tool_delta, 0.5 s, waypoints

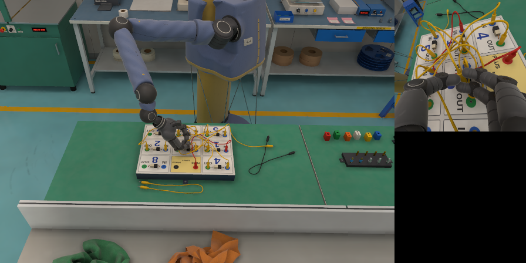R -29 1106 1100, 65 75 10, -13 25 -96, 0, tips 0 -11 159, 15 12 161, -15 2 157. Base. Camera 1194, 1 68 73, 100 -2 0

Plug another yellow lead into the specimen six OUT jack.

R480508485t500508495i500490495m500501500 B500500500
